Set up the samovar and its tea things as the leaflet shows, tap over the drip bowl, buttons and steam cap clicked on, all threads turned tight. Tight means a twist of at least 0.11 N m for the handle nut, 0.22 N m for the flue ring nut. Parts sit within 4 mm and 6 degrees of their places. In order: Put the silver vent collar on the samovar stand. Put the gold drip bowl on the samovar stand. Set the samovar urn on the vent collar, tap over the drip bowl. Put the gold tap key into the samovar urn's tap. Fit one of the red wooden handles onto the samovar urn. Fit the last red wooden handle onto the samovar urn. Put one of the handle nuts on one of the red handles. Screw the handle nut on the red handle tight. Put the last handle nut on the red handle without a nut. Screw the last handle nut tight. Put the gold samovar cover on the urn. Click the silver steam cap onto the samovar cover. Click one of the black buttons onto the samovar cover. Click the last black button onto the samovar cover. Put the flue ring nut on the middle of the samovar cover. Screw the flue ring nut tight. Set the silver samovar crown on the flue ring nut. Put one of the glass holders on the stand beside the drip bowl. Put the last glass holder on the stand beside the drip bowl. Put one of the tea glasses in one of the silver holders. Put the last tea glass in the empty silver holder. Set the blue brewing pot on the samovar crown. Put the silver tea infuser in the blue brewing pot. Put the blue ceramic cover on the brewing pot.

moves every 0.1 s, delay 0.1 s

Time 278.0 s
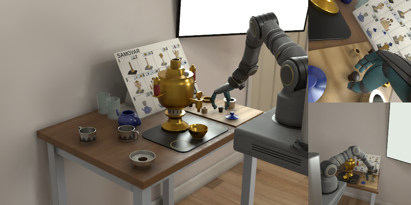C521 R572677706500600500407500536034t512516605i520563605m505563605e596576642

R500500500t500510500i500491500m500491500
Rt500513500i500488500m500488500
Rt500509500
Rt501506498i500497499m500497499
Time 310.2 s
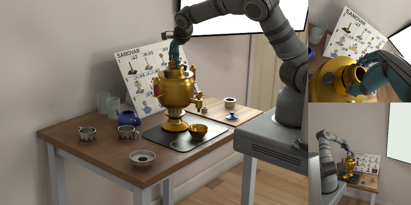C521 R520615664499600499502501600050t513508605i521570605m506572605e571553580

R502499500501562499500
R502499499500561499500
R501499499500561500500
R501500499500552500500
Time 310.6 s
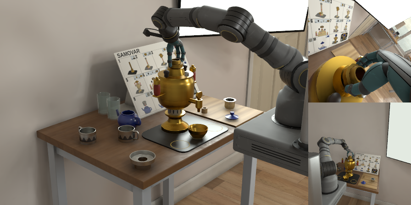C521 R520615664500600500565500576050t514508605i521570605m505572606e560566586

R502500498500533500500t499517498
R502499498499513500500
R501499498
hold
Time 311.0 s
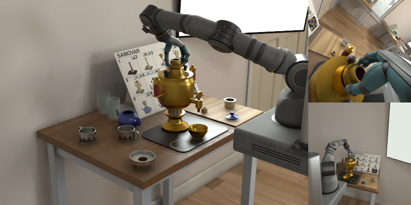C521 R520615665500600500593500537050t515508605i521570605m506571606e556577601

hold
Rt498510499i499493499m500494499
Rt500502500i500499500m500499500
Rt500499500i500501500m500501500
Rt500499500i500502500m500502500
Rt499498500i500502500m500502500
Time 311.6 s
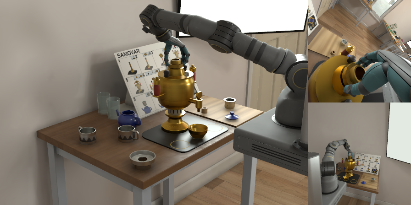C521 R520615664500600500593500537054t515506605i521572605m506573606e556577601

R500499500500500500500t499498500i500502500m500503500
Rt499494500i499507500m500506500
R501500500t499495500m500505500
Rt499496500i499504500
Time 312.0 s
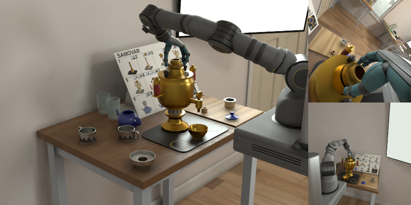C521 R520615664500600500593500537062t514503605i521577605m506577606e556577601

Rt499498500
R501499501500497500500
R501500503500491500500t499500500
R501500503500479500500
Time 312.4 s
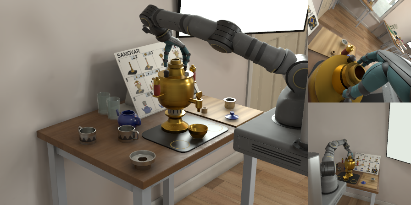C521 R520615664500600500592500539067t513500605i520579605m506579606e556577600

R501500503500462500500
R501499501500447500500e518461448
R502499500500439500500
R502499500501436500500
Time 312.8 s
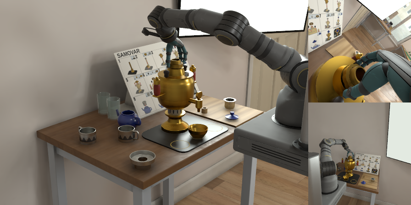C521 R520615665500600499562501579067t513500605i520579605m506579606e559568588

R501500500501436500500
R501501500500436500500
R501502500500436500500
R501501501500438501500
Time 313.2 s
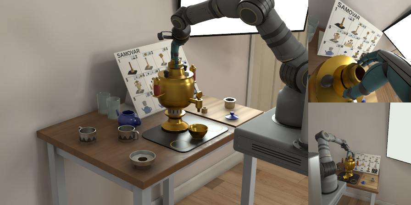C521 R520616664501600499486501599067t513500605i520579605m506579606e574551581

R500499501500442501500
R500497501500446501500
R500496501500448501500
R500496501500446502500
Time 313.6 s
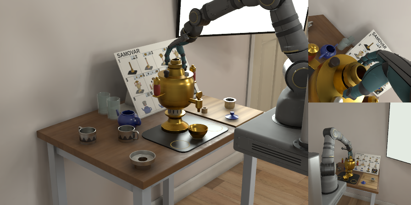C521 R521616664502600500419502558067t513500605i520579605m506579606e592542597

R500497501499443502500
R499498502499440502500
R499499502499438502500e481524540
R500499502499436501500
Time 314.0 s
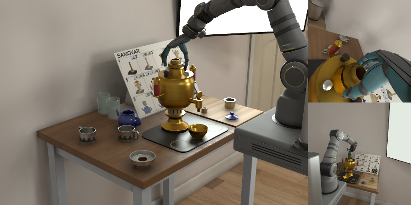C521 R520615664501600501401501488067t513500605i520579605m506579606e589547609

R500500501499436501500
R501500501499436500500
R502500501499448500500
R502500501499470500500
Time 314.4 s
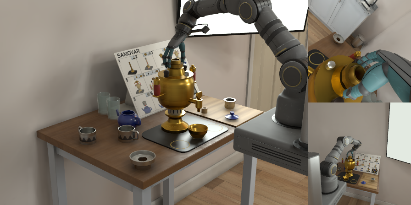C521 R520615665500600501432501426067t513500605i520579605m506579606e582558621

hold
R501500500499498500500
Rt500505500i500494500m500495500
Rt500510500i500488500m500489500
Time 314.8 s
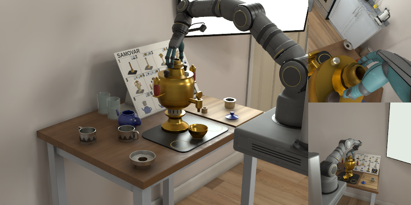C521 R520616665500600500446500416065t513500605i520578605m506578606e579565626

Rt500511500i500488500m500488500
Rt500510500i500488500m500488500
Rt500501500i499499500m500499499
Rt500508500i499497500m500497499
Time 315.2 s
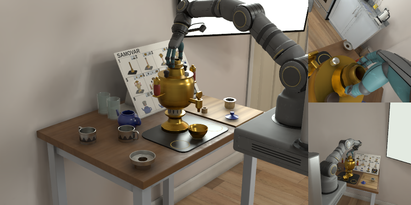C521 R520616664500600500446500416051t513506605i521570606m506571606e579565626

Rt501516499i499494500m500494498
Rt501518498i499491499m500491498
R501499500500512500500t501517498i499489499m500490498
R500499500500533500500
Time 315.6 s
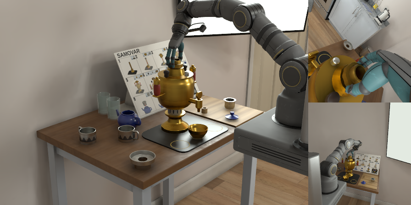C521 R520616665500600500443500418050t513508605i520571605m506571605e580564626

R501499500500551500500
R501499500500560500500
R501499501500562500500
R501499501500563500500
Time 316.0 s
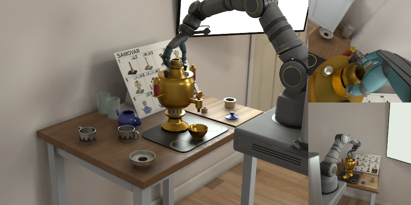C521 R520616665500600500403500474050t512508605i521571605m506571605e588549613

R501499500501561500500
R501499500501559500500
R501499500501557500500
R501499501500554500500e493496468
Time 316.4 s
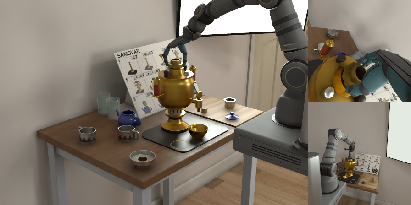C521 R520616664501600499412501548050t512508605i521571605m506571605e593542599

R500500501500551500500
R500500501500553500500
R500499501501558499500
R500498501502562499500t502517498m499491499
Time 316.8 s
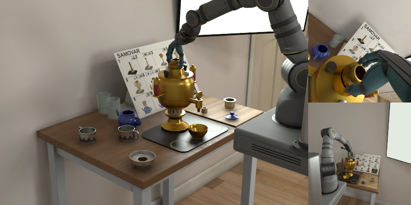C521 R520616664499600498462502593050t513508605i521571605m506571605e584544588

R500498501502563498500
R500498501502563499500
R500498501501563499500
R500498501500563499500
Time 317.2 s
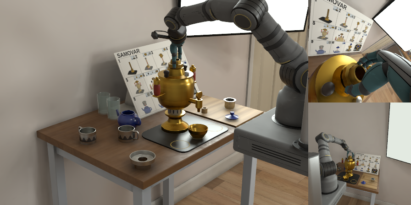C521 R520616664499600500531501595050t513507605i520570605m505570605e570554581

R500498501500561499500
R500499501500544499500
R501499501500523499500
hold
